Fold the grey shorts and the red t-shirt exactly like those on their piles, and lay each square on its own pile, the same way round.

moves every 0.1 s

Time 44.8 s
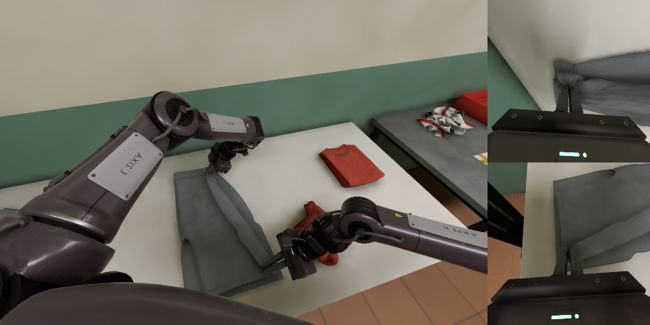C549 R520648280443581485475500597006e621567255 L465649369443582503525521405003e466551320 E514549

R500500498500500499500
hold
R499499499
R499499499
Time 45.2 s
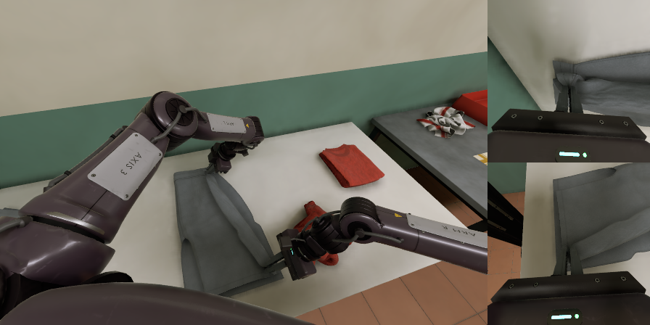C549 R521648280443581486475500597006e621567255 L465649369443582503525521405003e466551320 E514549

R497494498499500501500 L498496499501500500500
R493486497499500503500 L497492499502501499500
R489480496498500505500 L496488498502501498500
R486476495498500506500 L494486497502501497500
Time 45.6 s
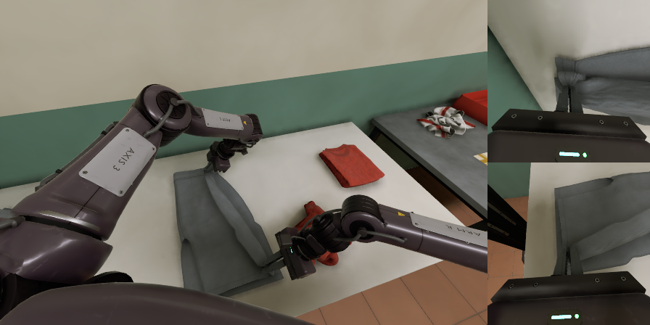C549 R518643279440578484475500597006e621566255 L465647369444583506524522406003e462547321 E514549

R484472495498500507500 L494484497503501497500
R482469494498500508500 L494483497503501497500
R482468495498500509500 L494482497503501497500e484481499
R481467495498500509500 L494481497504501497500
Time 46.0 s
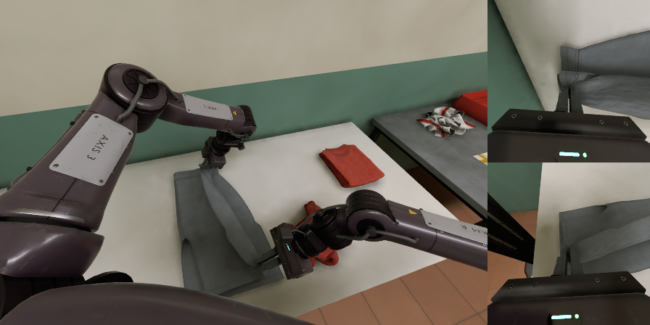C549 R511631277431570482475500597006e622565254 L462640369449585510524526406003e453538321 E514549

R481467494497500509500 L494481497504501497500
R482468494497500508500e500496502 L494481497503501496500
R483470495498500508500e500495502 L494482498503501497500
R484472495498500508500 L495484498503501497500
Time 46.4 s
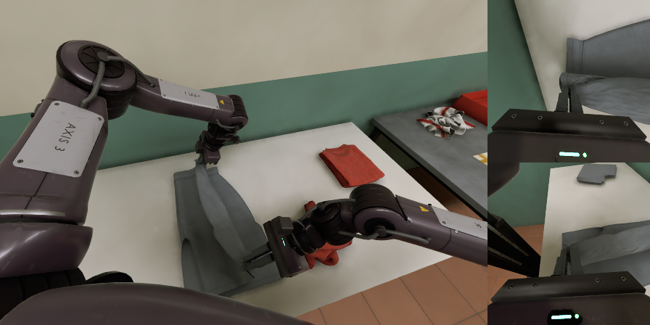C549 R503617275423560480475500597006e623563254 L460632368453587516524529407003e444530320 E514549

R486476495498500507500 L496486498503501498500
R489481496499500505500 L497488498502501498500
R493487497499500503500 L498492498
hold
